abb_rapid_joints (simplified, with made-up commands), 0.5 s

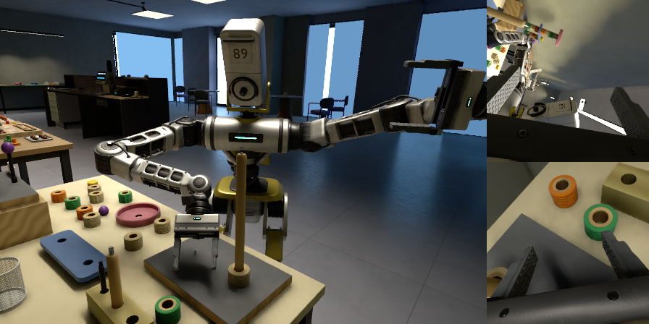R joints 82 36 -102 119 -155 72 90, 502 -80 95, 76 11 -64, 15 -99 0, 78. L joints -55 129 52 37 25 109 -160, 480 343 499, -1 -100 2, 14 2 99, 110. Torso joints 275. Base. Camera 1105 89 533, -96 -9 -28, -10 99 2
T_ROB_R: MoveAbsJ [82.1,36.1,-102.0,118.8,-155.3,72.2,90.0], v10, fine, tool0;
T_ROB_R: g_MoveTo 78.0;
T_ROB_L: MoveAbsJ [-55.2,129.1,52.5,37.4,25.1,108.5,-159.9], v10, fine, tool0;
T_ROB_L: g_MoveTo 110.0;
Set_torso [275.1];
Set_base [0.0,0.0,0.0];

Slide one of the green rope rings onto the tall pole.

T_ROB_R: MoveAbsJ [79.3,30.6,-100.3,109.1,-155.0,83.4,99.3], v100, fine, tool0;
